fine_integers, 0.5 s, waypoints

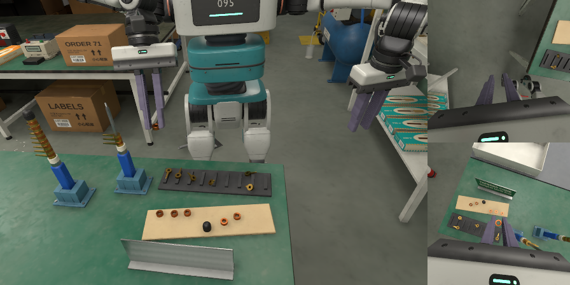R 522 -181 259, 40 2 -92, 4 -100 -1, 18. L 457 324 177, -10 -3 -99, 21 -98 0, 26. Base. Camera 1028 -31 590, -79 -3 -62, 1 100 -6
52195,-18100,25894,-30623,-531,-6407,1838,45673,32361,17717,31043,3286,-1661,2587,0,0,0

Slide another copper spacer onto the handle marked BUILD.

46783,-30303,31135,-30190,-3026,-6259,1706,45671,32364,17719,31057,3285,-1651,2587,-8,-1,0
